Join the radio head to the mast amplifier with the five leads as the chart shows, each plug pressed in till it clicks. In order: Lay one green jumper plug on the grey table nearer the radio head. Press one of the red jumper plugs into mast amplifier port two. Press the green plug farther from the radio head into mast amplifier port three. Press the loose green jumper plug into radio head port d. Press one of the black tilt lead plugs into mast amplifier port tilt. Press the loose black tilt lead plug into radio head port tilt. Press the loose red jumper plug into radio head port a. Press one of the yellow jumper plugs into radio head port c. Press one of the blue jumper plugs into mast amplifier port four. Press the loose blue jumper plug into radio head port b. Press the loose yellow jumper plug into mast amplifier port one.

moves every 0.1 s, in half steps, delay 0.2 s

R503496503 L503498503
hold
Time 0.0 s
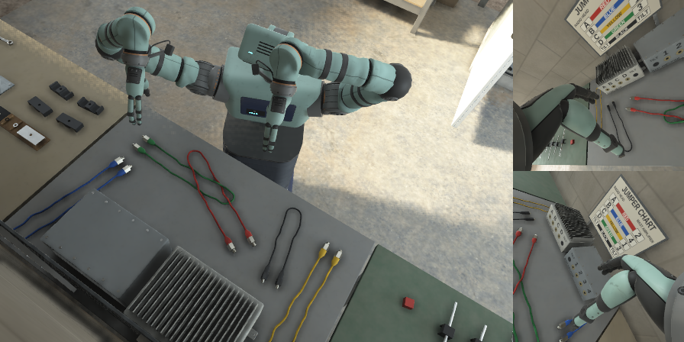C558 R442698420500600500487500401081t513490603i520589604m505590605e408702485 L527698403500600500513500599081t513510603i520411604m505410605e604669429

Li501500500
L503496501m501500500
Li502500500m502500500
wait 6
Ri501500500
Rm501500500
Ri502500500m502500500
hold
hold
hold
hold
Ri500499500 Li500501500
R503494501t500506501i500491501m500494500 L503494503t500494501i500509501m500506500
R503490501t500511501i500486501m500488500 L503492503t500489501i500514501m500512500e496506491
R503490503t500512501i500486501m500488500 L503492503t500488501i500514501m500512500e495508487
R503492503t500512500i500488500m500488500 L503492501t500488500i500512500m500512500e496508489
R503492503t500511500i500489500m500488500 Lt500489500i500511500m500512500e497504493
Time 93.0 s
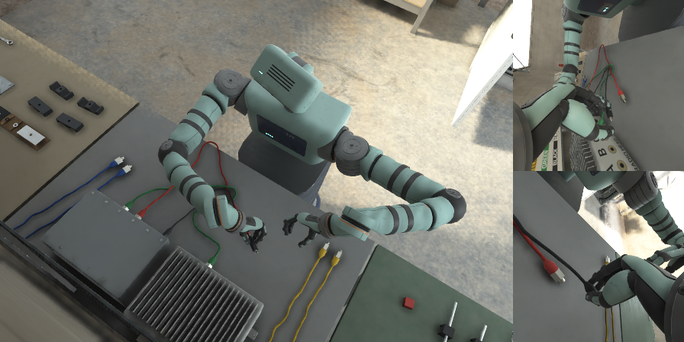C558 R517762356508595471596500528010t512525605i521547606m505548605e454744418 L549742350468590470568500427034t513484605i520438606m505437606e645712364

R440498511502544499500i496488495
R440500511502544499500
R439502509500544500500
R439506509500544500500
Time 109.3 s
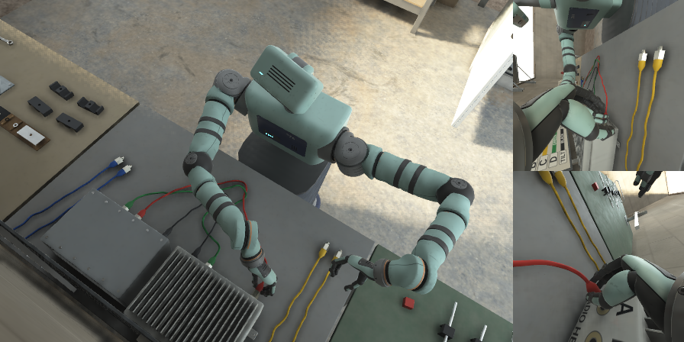C558 R527772323484596476583500444014t512525604i519550605m505551605e478744407 L578744322459585468561500421034t513484605i520438606m505437606e653711373

R491496493
hold
Rm500493498
hold
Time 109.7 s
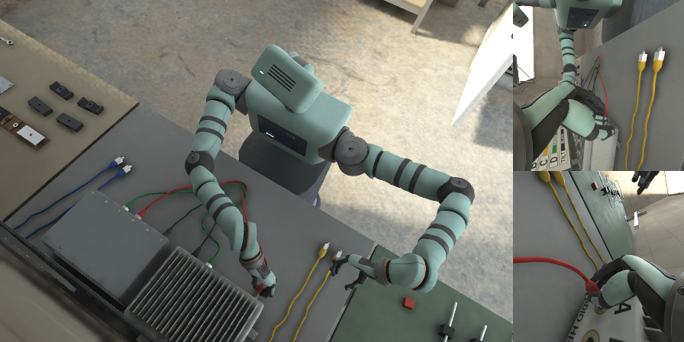C558 R527772322484596476583500444014t514524604i520551605m505551604e479744406 L579744323459585468561500421034t513484605i520438606m505437606e653712373

hold
hold
R497500503t498519493
R503500512
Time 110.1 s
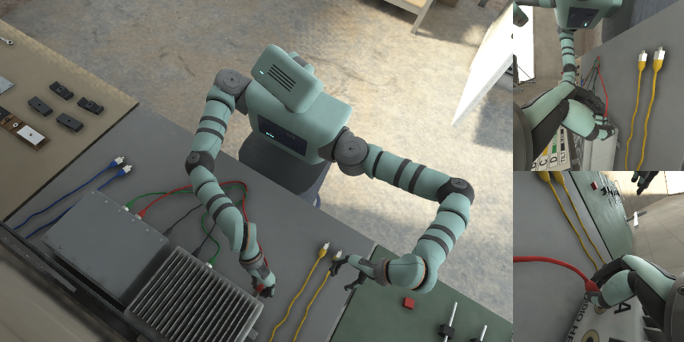C558 R527772322484596476583499444014t515524604i520551606m506551605e479744406 L578744322459585468561500421034t513484605i520438606m505437606e653712373

R507498517
R510496520
R507494517
Rt502515495i499493497
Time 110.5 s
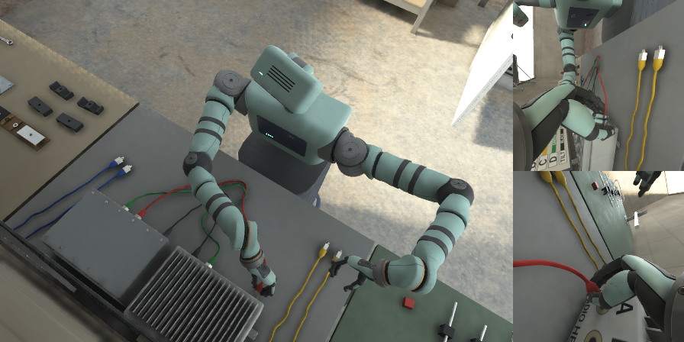C558 R527772323484596475583500444014t511525604i519551605m506552606e478744407 L578745322459586469561500421034t513484605i520438606m505437606e653712373

Rt503512497i500494498m499493497
hold
L497500499
Rm499494497 L489508489500490500500
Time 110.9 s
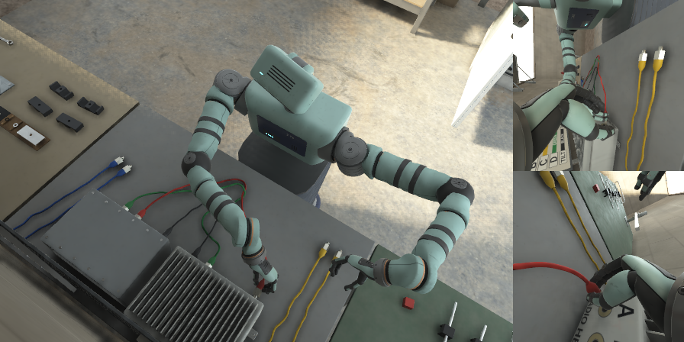C558 R528772325484596475583500444014t510525604i520550605m506552606e477745407 L578744322459585468561500421034t513484605i520438606m505437606e653711373

L478518477500478500500
Rt503514496 L465530460501468497500
L453540448503458497500
Rt503515495 L449542443504454499500
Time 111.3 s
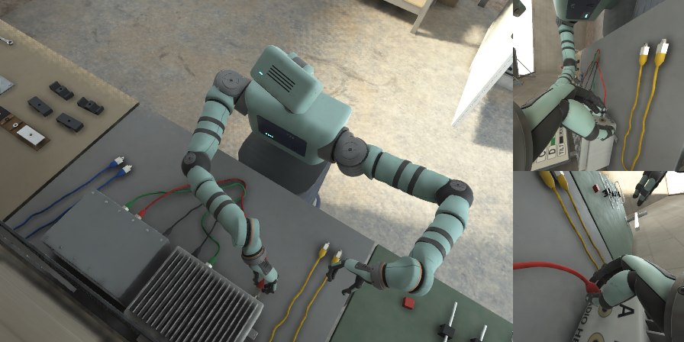C558 R528772325484596475583500444014t511524604i520550605m505551605e477745407 L575748318463586465569500428034t513484605i520438606m505437606e651713370

L454538445502458499500
Rt503516495i498494498m500494498 L467528460499468498500
Ri498493497 L478516478499478498500
Rm500493497 L490506491
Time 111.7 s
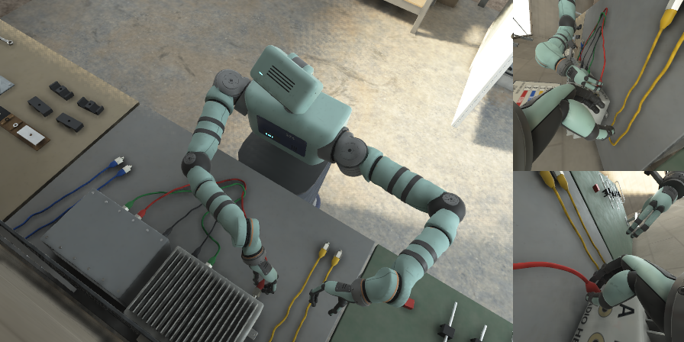C558 R528772325484596475583500444014t512524604i521550605m505552605e477745407 L567757306475588458587501450034t513484605i520438606m505437606e646717363

Rt503516495
Rm499492497
hold
hold
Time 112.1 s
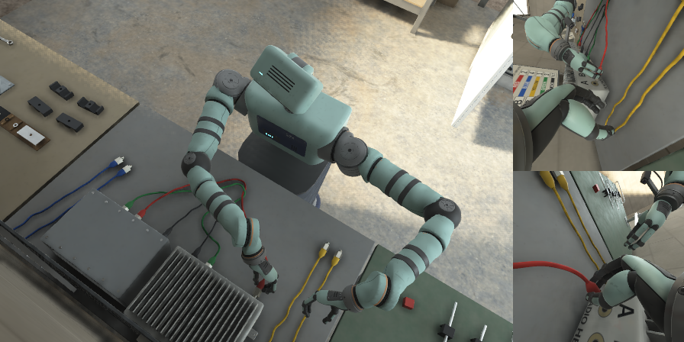C558 R528772325484596475583500444014t512525604i520551605m506552605e477745407 L564760302480588456591500459034t513484605i520438606m505437606e644718361

hold
Rt504517494i499492497
Rt504518494 L501496504
hold
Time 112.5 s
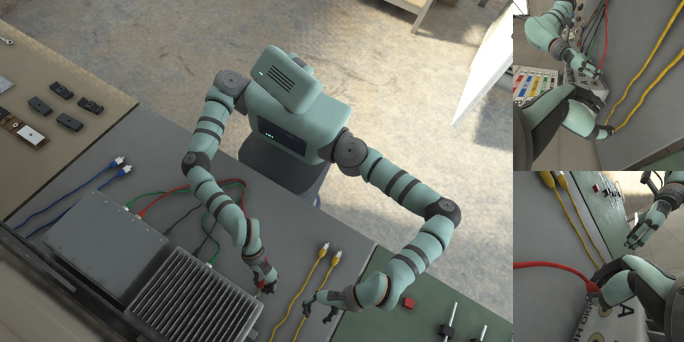C558 R528772325484596475583500444014t512525604i520551605m505551605e477745407 L564760302480588456591500459034t513484605i520438606m505437606e644718361

Rt503518494i498491497
hold
hold
R499496503497502503500
R498496501493506505500
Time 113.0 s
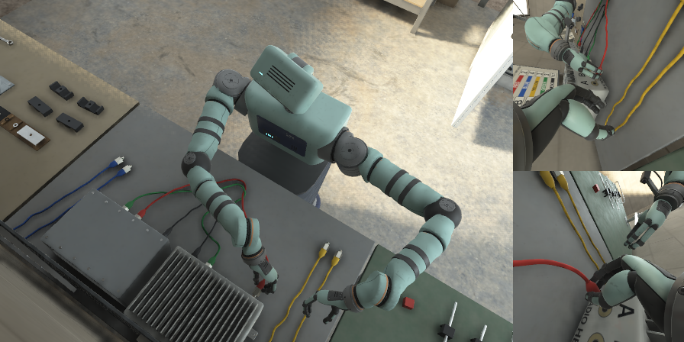C558 R528772325484596475583500444014t513525604i520551605m505551605e477745407 L564760302480588456591500459034t513484605i520438606m505437606e644718361

R497496497493504505500
R493498494e504490499
R493496494
R493496494
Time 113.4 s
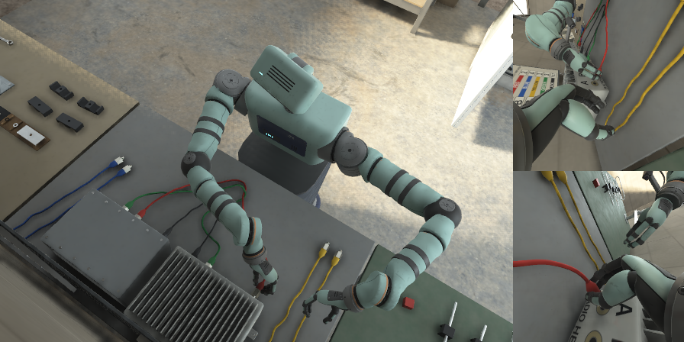C558 R527772323480594473582500442014t513525604i520551605m505551605e476744407 L564760302480588456591500459034t513484605i520438606m505437606e644718361

R493496494
R493496494
R494496496
hold
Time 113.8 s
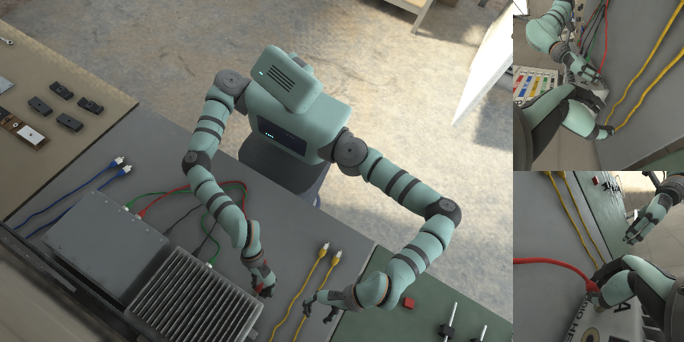C558 R526772322481594473582500442014t514525604i520551605m505551605e477743407 L564760302480588456591500459034t513484605i520438606m505437606e644718361

R495498498
hold
Rt500518494
hold
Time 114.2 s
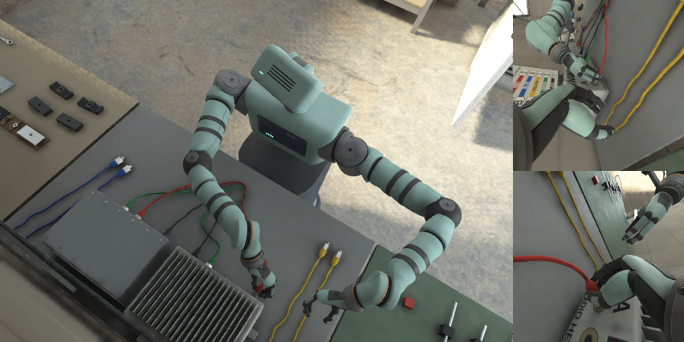C558 R526772321481594473582500443014t515525604i520551605m505551605e478743407 L564760302480588456591500459034t513484605i520438606m505437606e644718361

R494498500t500523491i498488496m499491496
R491498499500498500500t502535482i497481492m499484492
R487498499500496500500t504541475i496478489m499480489
R483498494498488501500t504542474i493477489m499479488
R478498489497482499500m498478487
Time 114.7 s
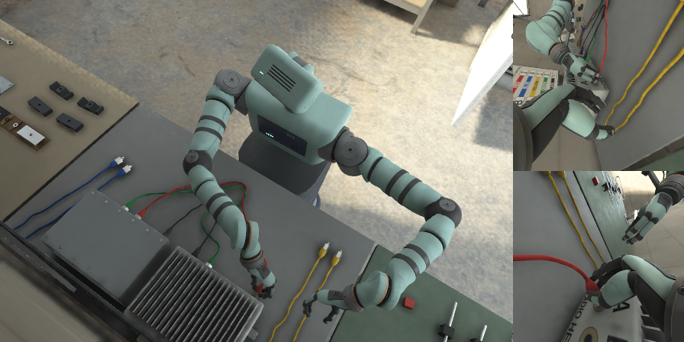C558 R526772321481594473583500444012t514526604i524550605m505551605e478743407 L564760302480588456591500459034t513484605i520438606m505437606e644718361

R474498484500484500500i493476488
R473500481498488501500t504540475i493476488 L497498499500498500500
R478500483498494501500
L496500500
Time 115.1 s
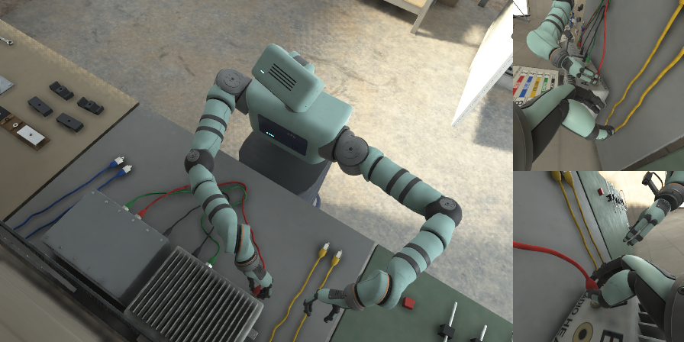C558 R524772320486594471589500455012t517528604i522552606m506551605e479742406 L565759303480587456591500459034t513484605i520438606m505437606e644718361

R486500493498506501500
R494500500498512501500
R500500504498520501500
R504498509498522501500
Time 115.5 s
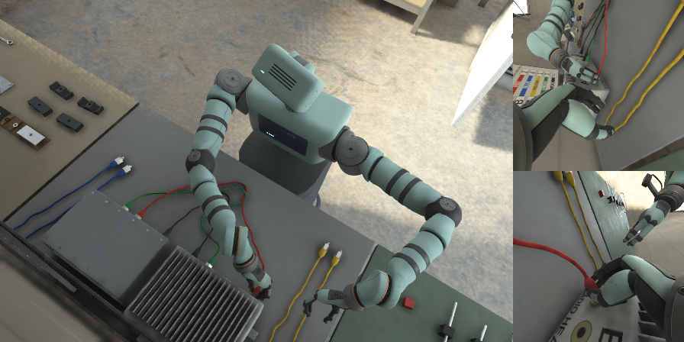C558 R524772320485594470589500454012t518528604i521553606m506551605e479742406 L564760303480588456591500459034t513484605i520438606m505437606e644718361

R503498507500516500500
Rt505540474
hold
hold
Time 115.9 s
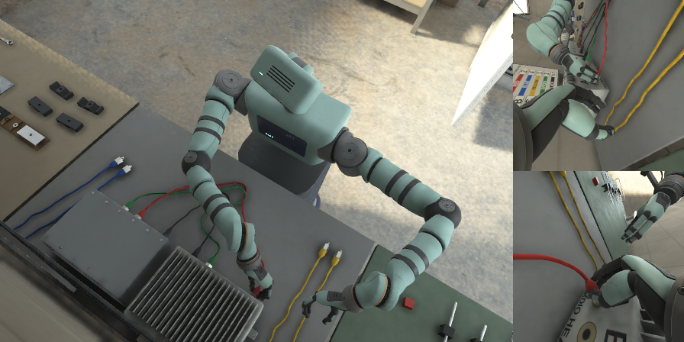C558 R524772320482594472583500444012t514527604i520552606m506552605e477743407 L564760302481588456591500459034t513484605i520438606m505437606e644718361

hold
Rt507541473
Rt503523490i498487495m499487494 L500496506500506500500
R500496504t499500500i500499500m500499500 L503496512500516500500
R500494504t500499500i500501500m500501500 L505496517502528499500
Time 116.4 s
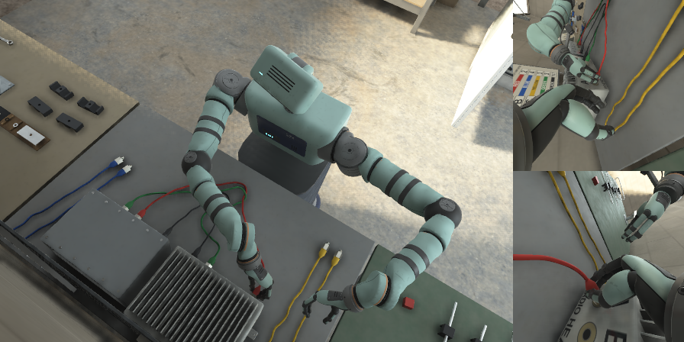C558 R524772320482594472583500444012t514527604i521552606m506552605e477743407 L564760302480588456591500458034t513484605i520438606m505437606e644718361

Rt500499500i499502500m500502500 L509494522502540499500
R500494504i499502500m500502500 L509494527502548499500
R500492504t500499500i500503500m500503500 L509496529501548497500
R500488506t500493500i500507500m499508500 L509496527503548497500
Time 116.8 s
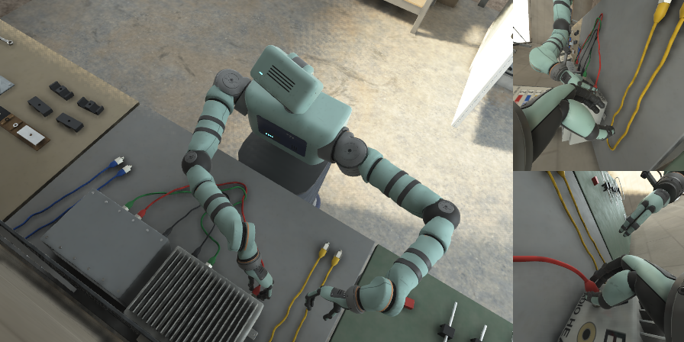C558 R524772320482594472583500444018t514524604i520554606m506554606e477742407 L566759307469588465575500434034t513484605i520438606m505437606e643719360

R503480507t499490500i500508500m499508500 L509496527503550497500
R501464514500498500500t499493500i500506499 L507496527501550497500
R496444527498494501500 L507496527500548496500
R483440543496486501500 L507494527500548496500e467500481
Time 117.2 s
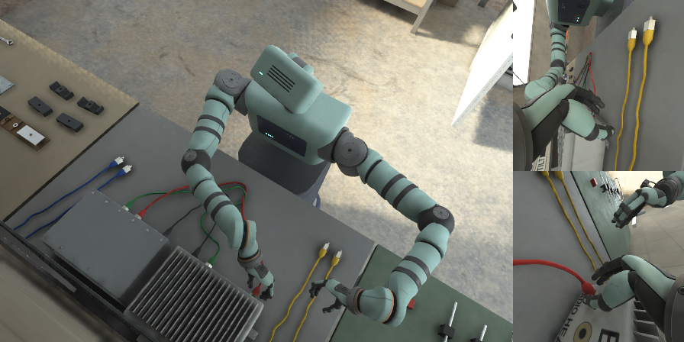C558 R525767322482594472583500444033t513516604i520562606m506562606e476740407 L567759313460589480545500411034t513484605i520438606m505437606e639721356

R462454561497476503500 L507496527500548496500
R447470573495468504500 L505496528500550496500
R441480578494466502500 L505498528500550496500
R438482577494464502500t500501500 L507496527501548497500
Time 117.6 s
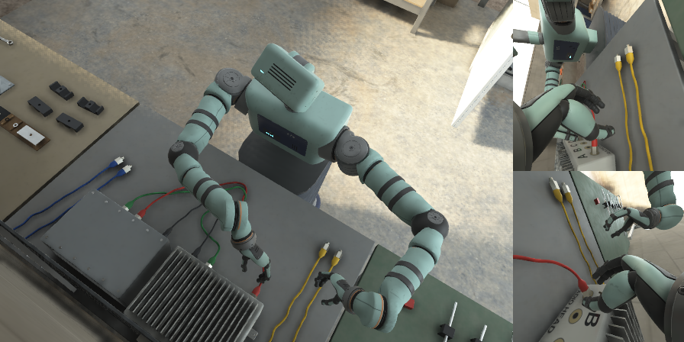C558 R518757333485593466591500459035t513515604i520563605m505563606e462738413 L569759319458590496510500400034t513484605i520438606m505437606e633721352

R438484577494462502500 L507496527499548498500
R439484578494462502500 L507496527499548496500
R439484578496464501500 L507496527499550496500
R438484577496464500500 L505496528499550496500
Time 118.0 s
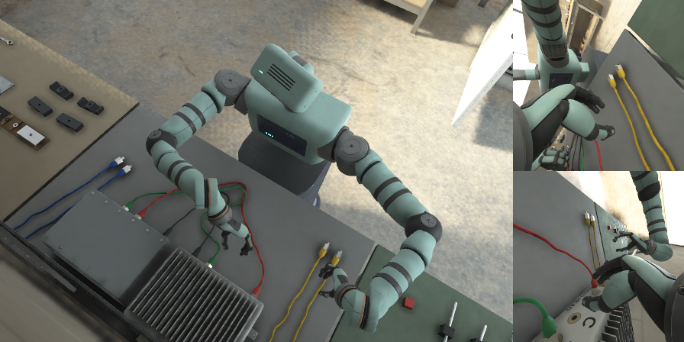C558 R506754347492591458598500482034t513516604i520563605m505563606e449740421 L570759324460591509477500403034t513484605i520438606m505437606e630720351

R436484577494462500500e451512556 L505496528499548496500
R436484577494462500500 L505498528499548496500e473472498
R438484577495464498500 L505498528499550498500e472462500
R439484574495464498500 L506496530497550499500e474456504
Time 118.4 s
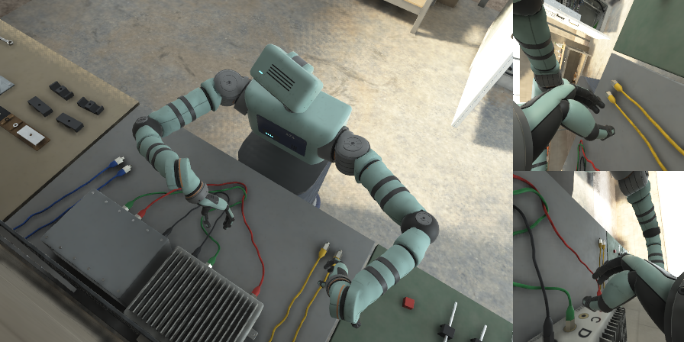C558 R491751365506588453599500513034t513516604i520563605m505563606e434742438 L572759330470592523439500420034t513484605i520438606m505437606e624714350

R441486573495464498500 L506498530497550497500e474458506
R451486561496470500500 L506498530497548497500e475458508
R465490542497480499500 L505500528497548499500e477464507
R481494523499488498500 L507502527497548499500e483472507
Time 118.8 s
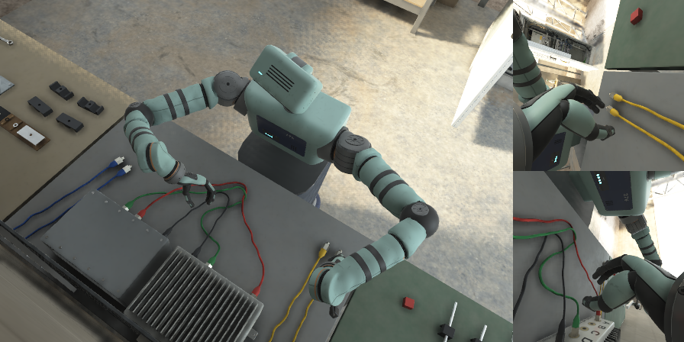C558 R480748379518586452594500535034t513516604i520563605m505563606e428741448 L573759336480593531416500445034t513484605i520438606m505437606e621707351

R493496509 L507502527497548499500
L507504527497548499500
L505504528497548499500
L506506530496548500500
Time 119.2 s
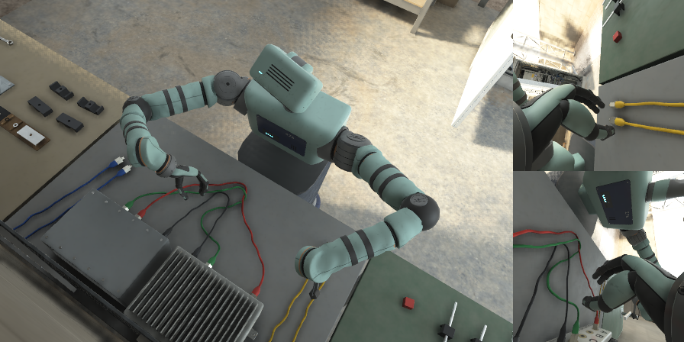C558 R476747383522585452591500542034t513516604i520563605m505563606e426740453 L575760343495594534401500484034t513484605i520438606m505437606e618699353

R501498502 L506508530496548501500
L507510529498548501500
L507512529498548501500
L505518528498548501500
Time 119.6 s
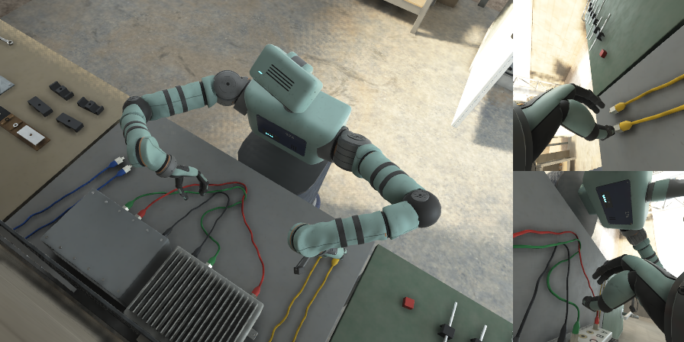C558 R476747383522585452591500542034t513516604i520563605m505563606e426740453 L577763349507595531402500522034t513484605i520438606m505437606e619697355

L505528528498546501500
L504530522498534501500
L504526511499516503500
L502516506501506502500
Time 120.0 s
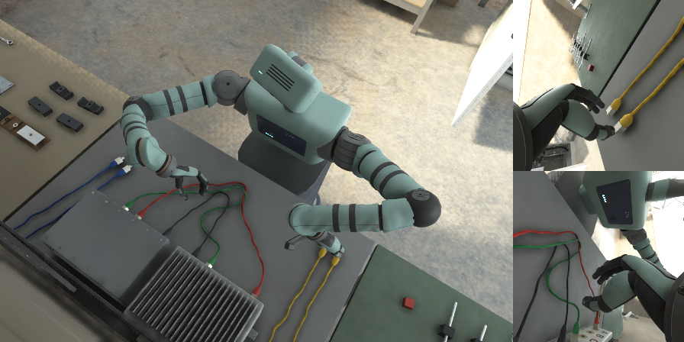C558 R476747383522585452591500542034t513516604i520563605m505563606e426740453 L578769354516595526415501552034t513484605i520438606m505437606e618698354

hold
L501498502
hold
hold
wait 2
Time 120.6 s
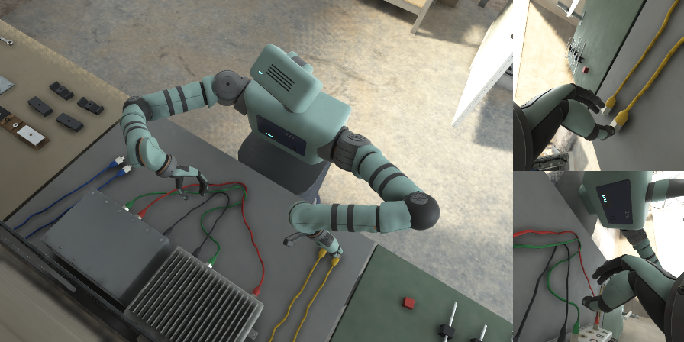C558 R476747383522585452591500542034t513516604i520563605m505563606e426740453 L578771355516595526416500555034t513484605i520438606m505437606e618699353

L502498499
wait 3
L500520500498502501500t500494500i500506500m500506500
L498542501498504501500
L498544501498504501500t500494500i500506500m500506500
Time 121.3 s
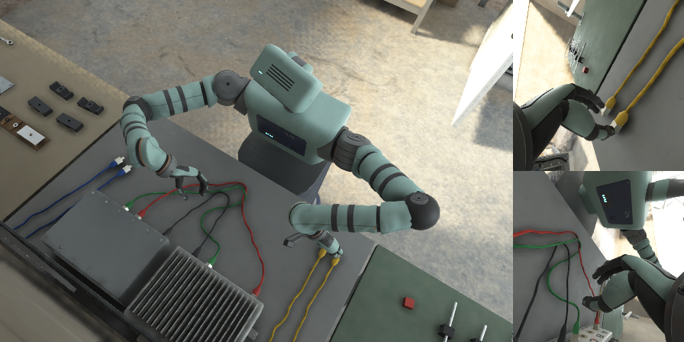C558 R476747383522585452591500542034t513516604i520563605m505563606e426740453 L578772354516595525416500555034t513484605i520438606m505437606e618700353

L498534501t500494500i500507500m500506500
L501520502t500495500i500506500m500506500
L501510504t500495500i500507500m500506500
Lt500499499i500502499
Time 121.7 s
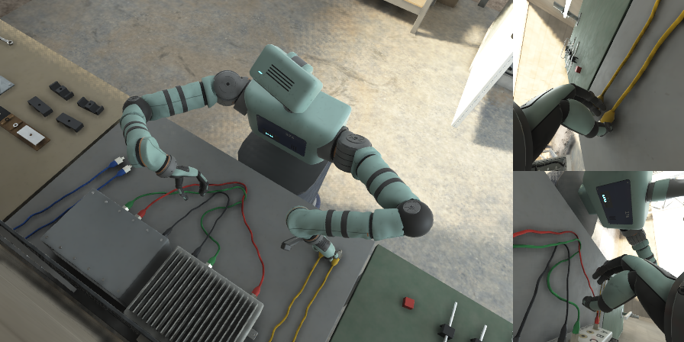C558 R476747383522585452591500542034t513516604i520563605m505563606e426740453 L577781354517596524417500556018t513476605i520446606m505446606e615705350

Lt501492497i499504498m500504498
Lt501484495i498507497m500506496
Lt502479493i498509497m500508496
Li498509497m500508496
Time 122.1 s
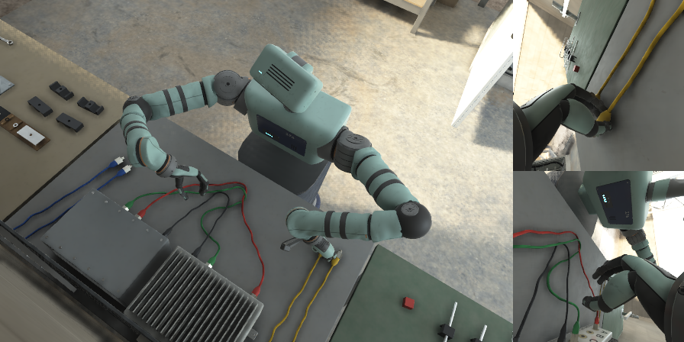C558 R476747383522585452591500542034t513516604i520563605m505563606e426740453 L577782354516596524417500556014t513476604i520449605m505448606e615705350

hold
L503494501
L503478501
L498458501500498500500
L489438500500484500500
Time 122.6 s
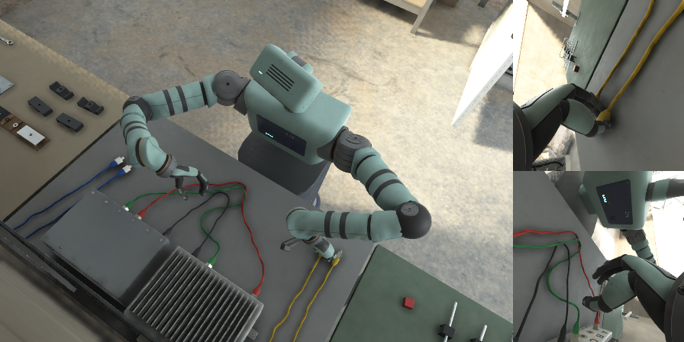C558 R476747383522585452591500542034t513516604i520563605m505563606e426740453 L577782354516596524417500556013t513474604i520449605m506448605e615705350

L480426499500470500500
L471440497500460500500
L466462496502454499500
L464476497501452497500
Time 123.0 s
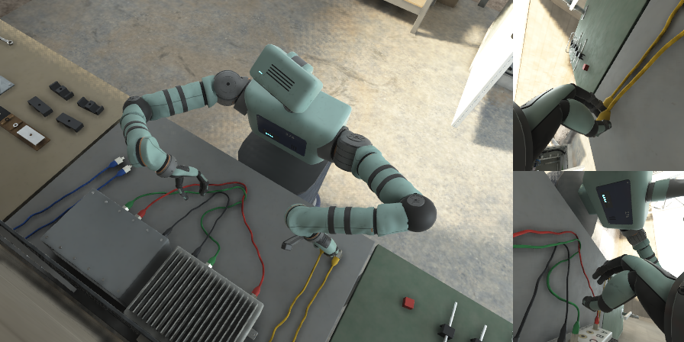C558 R476747383522585452591500542034t513516604i520563605m505563606e426740453 L575770354513596526411500546013t513474604i520449605m506448605e616699353

L466482496499452498500
L466486496500452500500
L467488498501452502500
L467490498498450501500
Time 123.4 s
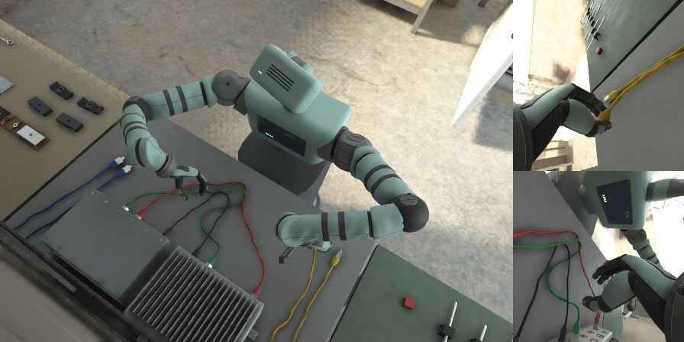C558 R476747383522585452591500542034t513516604i520563605m505563606e426740453 L566764352503596529400501507013t513474604i520449605m506448605e609700351

L466490496498452501500
L466492496501452502500
L467494498501452502500
L467496498500452500500
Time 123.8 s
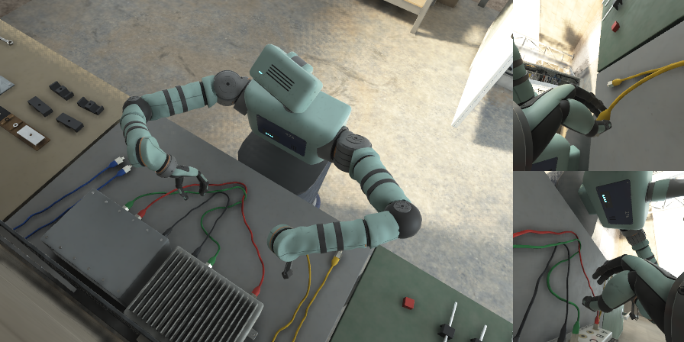C558 R476747383522585452591500542034t513516604i520563605m505563606e426740453 L559762351493596528403500474013t513474604i520449605m506448605e607703349

L465496499500452500500
L465496499500450500500
L467496498501450502500
L467496498499452503500
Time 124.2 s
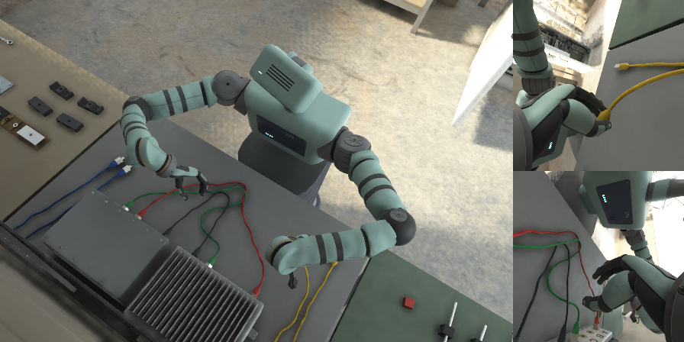C558 R476747383522585452591500542034t513516604i520563605m505563606e426740453 L550762350483596524419501441013t513474604i520449605m506448605e606709346

L466498501500452500500
L466498501500452500500
L465498499500452500500
L465498499500450500500
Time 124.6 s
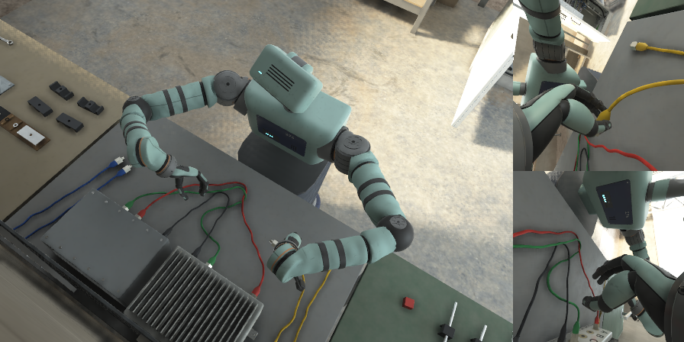C558 R476747383522585452591500542034t513516604i520563605m505563606e426740453 L541762349475596515451501413013t513474604i520449605m506448605e607716344

L465498499499450503500
L466498501499452503500
L466498501500452500500
L465498499500450500500
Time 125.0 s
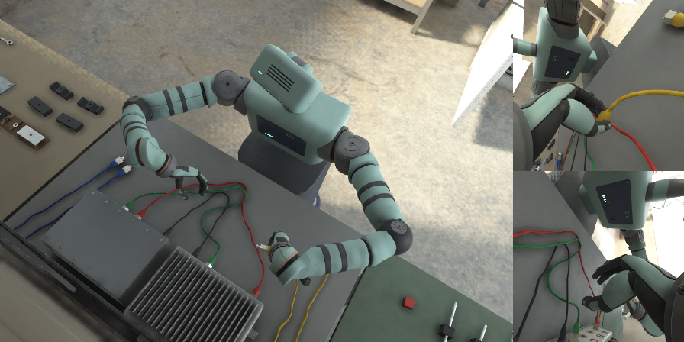C558 R476747383522585452591500542034t513516604i520563605m505563606e426740453 L533762348471596504486500401013t513474604i520449605m506448605e609719344

L465500499499450503500
L465500499499452503500
L464502502500452500500
L463502500500452500500
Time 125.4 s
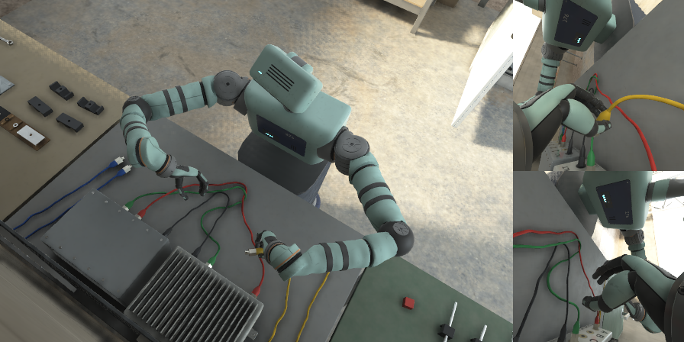C558 R476747383522585452591500542034t513516604i520563605m505563606e426740453 L526762347471596494519500402013t512474604i520449605m506448605e610720344

L463502500498452501500
L462506498498452501500
L462510496498452501500
L461524490498458501500
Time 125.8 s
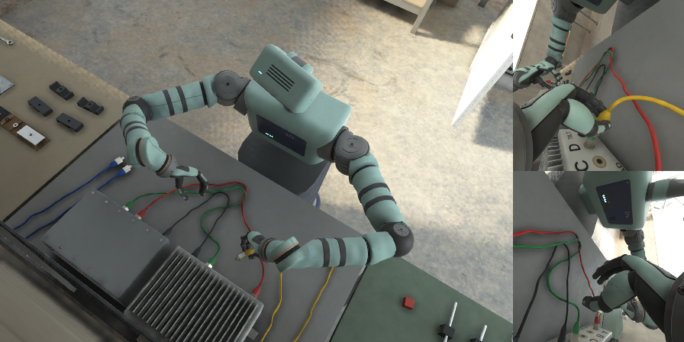C558 R476747383522585452591500542034t513516604i520563605m505563606e426740453 L517763346475596485553500415013t512474604i520449605m506448605e610721344

L463536483498466501500
L476532484498480501500
L490522491498492501500
L499510496
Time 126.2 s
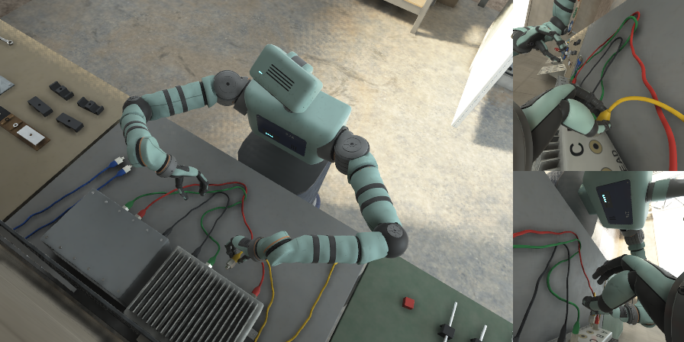C558 R476747383522585452591500542034t513516604i520563605m505563606e426740453 L508770342482596477578500438013t512474604i520449605m506448605e605722343

hold
hold
hold
L494498496500490500500
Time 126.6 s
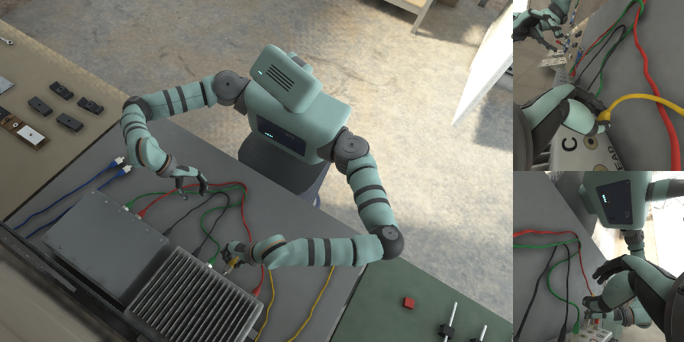C558 R476747383522585452591500542034t513516604i520563605m505563606e426740453 L507772341482596477580500439013t512474604i520449605m506448605e604723342

L487500488502482499500t504481493i499509497m499509496
L487500488501488497500
L493498492
L495496493500498500500
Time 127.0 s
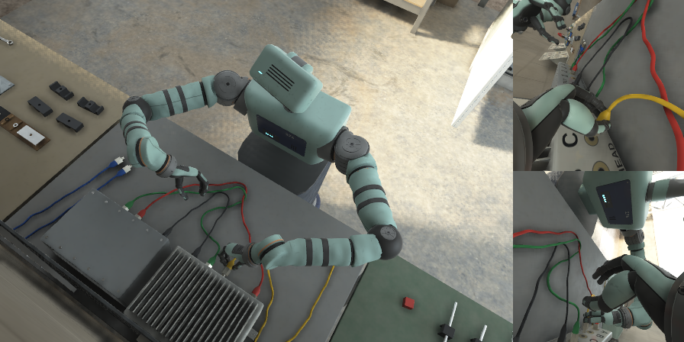C558 R476747383522585452591500542034t513516604i520563605m505563606e426740453 L505773339485596476584500446013t513474604i520449605m505448605e602723342

L497496493
L495496493
L494496491
L497498493
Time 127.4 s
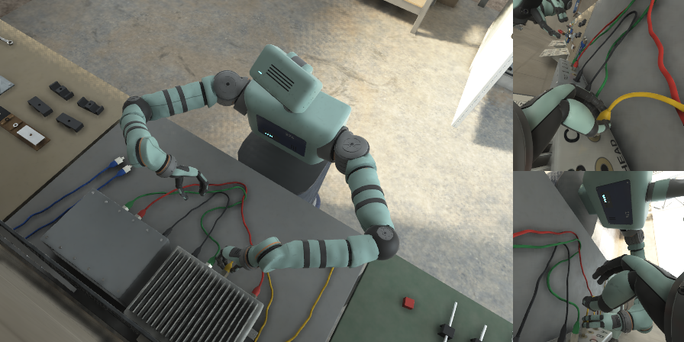C558 R476747383522585452591500542034t513516604i520563605m505563606e426740453 L504772337485596476585500447013t513474604i521449605m505448605e601723342

L500498494
Lt501482494
hold
hold
